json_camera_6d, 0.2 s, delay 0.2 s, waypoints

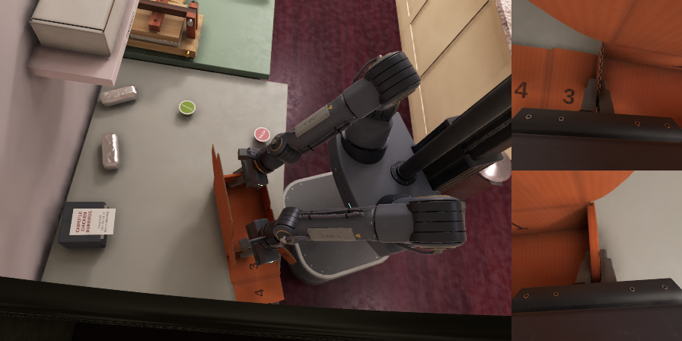R -71 33 1089, -68 40 61, -21 -91 37, 9. L -32 231 1011, -51 45 73, -28 -89 35, 2. Base. Camera 1027, 15 -40 -90
{"right": {"position": [-0.071, 0.033, 1.089], "rotation": [-0.703, -0.122, -0.700, -0.209, -0.906, 0.368], "gripper": 0.009}, "left": {"position": [-0.032, 0.231, 1.011], "rotation": [-0.810, 0.025, -0.586, -0.283, -0.892, 0.353], "gripper": 0.002}, "base": [0.000, 0.000, 0.000]}

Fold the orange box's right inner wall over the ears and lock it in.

{"right": {"position": [-0.073, 0.040, 1.094], "rotation": [-0.754, -0.089, -0.651, -0.210, -0.906, 0.367], "gripper": 0.020}, "left": {"position": [-0.031, 0.234, 1.021], "rotation": [-0.820, 0.036, -0.572, -0.281, -0.895, 0.346], "gripper": 0.000}, "base": [0.000, 0.000, 0.000]}
